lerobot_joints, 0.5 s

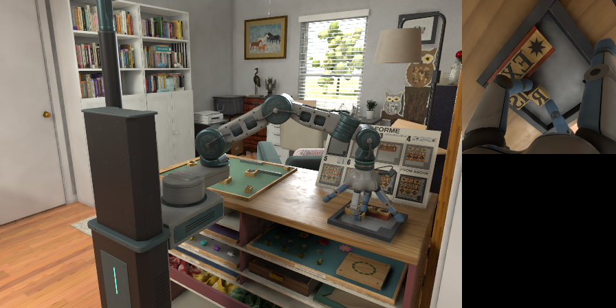R joints 1 72 53 60 -8 65 118, 399 -489 30, 6 0 -100, -100 7 -6, 42, tips 0 -30 157, 122 0 140, 0 31 158, -122 0 140. Torso joints 593. Base. Camera -655 -724 500, 78 57 -26, 59 -81 -1
{"j1.pos": 1.4, "j2.pos": 71.8, "j3.pos": 53.4, "j4.pos": 60.2, "j5.pos": -7.6, "j6.pos": 65.0, "j7.pos": 117.9, "grip.pos": 26, "thumb_x.pos": 0.0, "thumb_y.pos": -30.0, "thumb_z.pos": 157.2, "index_x.pos": 122.1, "index_y.pos": 0.0, "index_z.pos": 139.9, "middle_x.pos": 0.0, "middle_y.pos": 30.6, "middle_z.pos": 157.8, "ring_x.pos": -122.1, "ring_y.pos": 0.0, "ring_z.pos": 140.0, "t1.pos": 592.9, "forward.pos": 0.0, "left.pos": 0.0, "turn_left.pos": 0.0}

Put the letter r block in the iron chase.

{"j1.pos": 2.1, "j2.pos": 81.3, "j3.pos": 51.0, "j4.pos": 66.6, "j5.pos": -34.0, "j6.pos": 53.6, "j7.pos": 130.6, "grip.pos": 26, "thumb_x.pos": 0.0, "thumb_y.pos": -30.1, "thumb_z.pos": 157.2, "index_x.pos": 123.7, "index_y.pos": 0.0, "index_z.pos": 138.3, "middle_x.pos": 0.0, "middle_y.pos": 30.9, "middle_z.pos": 157.7, "ring_x.pos": -123.8, "ring_y.pos": 0.0, "ring_z.pos": 138.3, "t1.pos": 590.3, "forward.pos": 0.1, "left.pos": 0.0, "turn_left.pos": 0.0}
